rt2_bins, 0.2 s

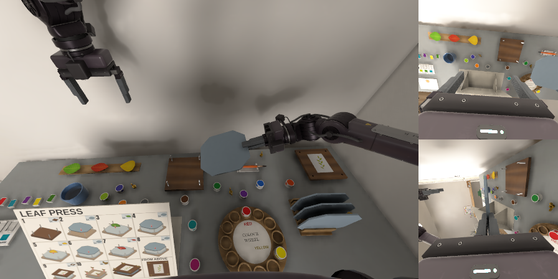R 487 -154 289, 1 93 -36, -1 -36 -93, 4. L 540 263 460, 0 0 -100, 0 -100 0, 110. Base. Camera 137 -5 711, 67 -4 -74, -6 -100 0

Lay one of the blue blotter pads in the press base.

0 128 128 128 128 128 128 255 127 128 128 128 128 128 0 128 128 128
